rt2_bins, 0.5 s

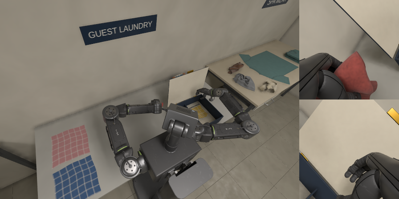R 341 -530 263, 20 4 -98, 97 17 20, 34, tips 13 16 104, 18 63 106, 3 62 105, -10 63 102, -23 65 91. L 422 -160 237, 15 -9 -99, -85 50 -17, 21, tips 13 -21 105, 18 -55 105, 3 -55 105, -11 -50 103, -23 -51 92. Base. Camera -104 239 1116, 54 -34 -77, -48 -88 5

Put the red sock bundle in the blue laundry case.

0 127 127 128 128 128 128 147 128 128 128 128 128 128 128 128 128 128 128 128 128 128 128 127 127 128 128 128 128 236 128 128 128 128 128 128 128 128 128 128 128 128 128 128 128 95 61 127
